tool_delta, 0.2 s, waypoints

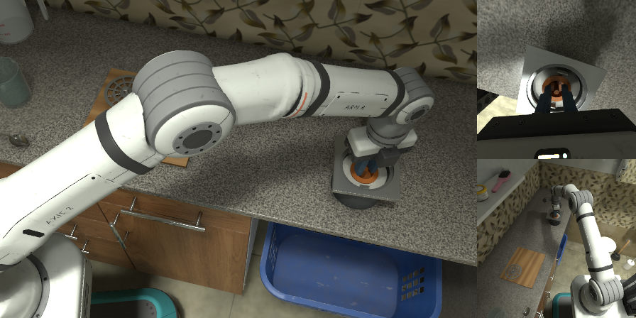R 268 781 436, 0 100 -1, 97 0 23, 18. Camera 861, 2 87 50, 100 -2 0

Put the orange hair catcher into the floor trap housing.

R500500499500500500503
